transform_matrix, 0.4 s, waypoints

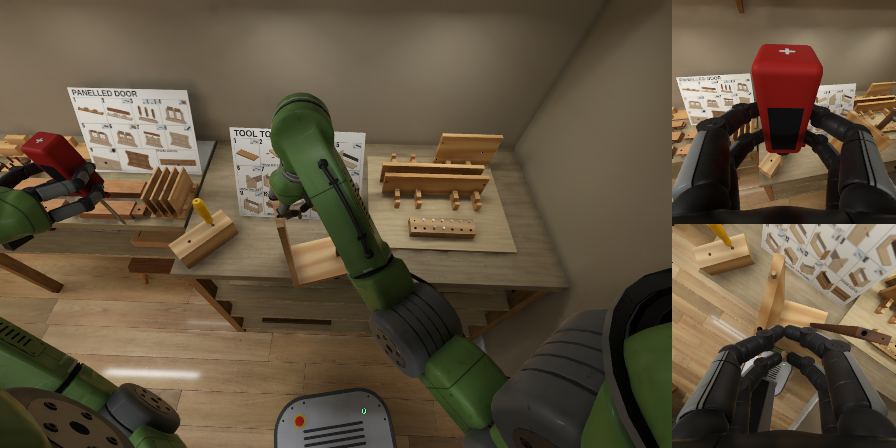R 502 24 1161, 28 13 -95, 43 -91 0, 0, tips 19 -6 146, 18 7 146, -18 10 147, -18 -10 147. L 506 371 1286, 88 -32 -35, -34 -94 0, 35, tips 19 25 146, 18 -25 145, -18 -25 145, -18 25 146. Base. Camera 104 -8 1666, 55 -8 -83, -13 -99 0
right matrix: 0.861 0.425 0.279 0.502 0.406 -0.905 0.127 0.024 0.307 0.004 -0.952 1.161; gripper: 0.000; thumb: 0.019 -0.006 0.146; index: 0.018 0.007 0.146; middle: -0.018 0.010 0.147; ring: -0.018 -0.010 0.147
left matrix: 0.325 -0.342 0.882 0.506 -0.117 -0.940 -0.321 0.371 0.939 0.001 -0.345 1.286; gripper: 0.035; thumb: 0.019 0.025 0.146; index: 0.018 -0.025 0.145; middle: -0.018 -0.025 0.145; ring: -0.018 0.025 0.146
base: 0.000 0.000 0.000

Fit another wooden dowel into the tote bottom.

right matrix: 0.840 0.465 0.280 0.513 0.442 -0.886 0.144 0.074 0.315 0.003 -0.949 1.158; thumb: 0.019 -0.003 0.145; index: 0.018 0.003 0.144; middle: -0.018 0.003 0.145; ring: -0.018 -0.004 0.144
left matrix: 0.324 -0.343 0.882 0.506 -0.117 -0.939 -0.322 0.371 0.939 0.001 -0.344 1.287; gripper: 0.020; thumb: 0.019 -0.012 0.128; index: 0.015 0.026 0.111; middle: -0.021 0.024 0.113; ring: -0.022 -0.025 0.116
